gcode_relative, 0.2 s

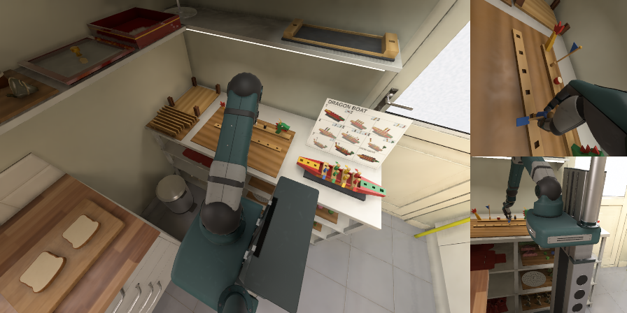R 190 -592 899, -25 2 -97, 52 -84 -16, 5, tips 15 33 124, 15 63 125, 7 44 68. Base. Head -65 55. Camera -30 108 1670, 24 -52 -82, -91 -42 0

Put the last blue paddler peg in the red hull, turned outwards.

G91 G1 X2.2 Y3.8 Z11.2 A5.9 B-4.2 C-12.2 S0.0
M100 (middle) 0.1 0.1 -1.9
